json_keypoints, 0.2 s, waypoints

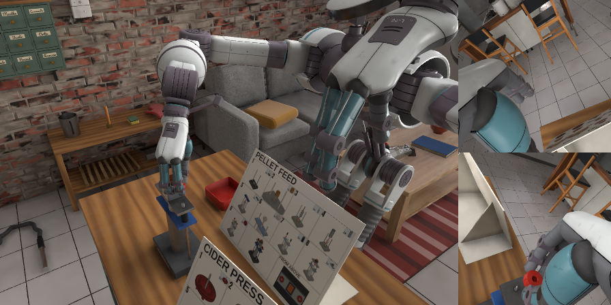R 777 102 298, 0 0 -100, 70 72 0, 18, tips 22 37 153, 33 76 155, 8 75 154. L 679 524 576, 0 0 -100, -98 -19 0, 119, tips 21 14 152, 30 -130 154, 6 -130 154. Base. Camera 989 773 793, -40 -76 -51, -87 48 -3
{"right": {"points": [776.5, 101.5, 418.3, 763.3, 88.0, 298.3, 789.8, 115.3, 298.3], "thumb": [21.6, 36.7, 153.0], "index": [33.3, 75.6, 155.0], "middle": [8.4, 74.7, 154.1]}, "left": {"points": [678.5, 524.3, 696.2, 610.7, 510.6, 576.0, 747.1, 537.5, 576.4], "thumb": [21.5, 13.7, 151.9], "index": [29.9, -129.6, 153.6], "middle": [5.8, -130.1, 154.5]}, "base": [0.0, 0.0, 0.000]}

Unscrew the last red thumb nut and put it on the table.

{"right": {"points": [786.0, 72.6, 442.3, 777.5, 65.1, 322.3, 794.7, 80.5, 322.3], "thumb": [22.1, 52.6, 148.8], "index": [31.8, 66.5, 152.2], "middle": [8.9, 67.6, 150.7]}, "left": {"points": [678.3, 524.1, 696.3, 610.5, 510.3, 576.1, 746.9, 537.3, 576.5]}}
